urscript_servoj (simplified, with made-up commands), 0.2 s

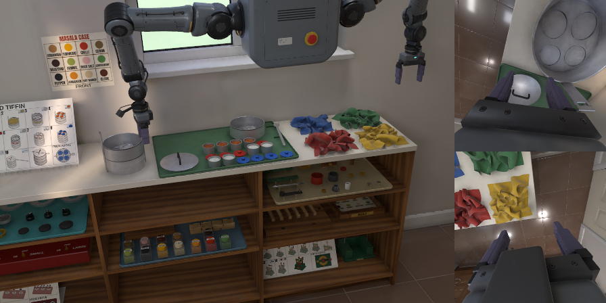R joints 14 123 -70 115 -32 12 96, 166 -627 1125, 0 0 -100, 0 -100 0, 94. L joints 12 100 -66 110 -35 -7 19, 209 554 992, 0 1 -100, 99 16 1, 66. Torso joints 638. Base. Camera -1623 566 1822, 87 -17 -45, -22 -98 -4
right: servoj([0.2515, 2.1545, -1.2202, 1.9996, -0.5499, 0.2068, 1.6677])
right: rq_move(0)
left: servoj([0.2029, 1.7374, -1.1519, 1.9164, -0.6171, -0.1278, 0.3295])
left: rq_move(77)
set_torso([0.638])
set_base([0.000, 0.000, 0.0000])

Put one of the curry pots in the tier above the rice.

left: servoj([0.2099, 1.6505, -1.1038, 1.9717, -0.6954, -0.2365, 0.2940])
left: rq_move(62)
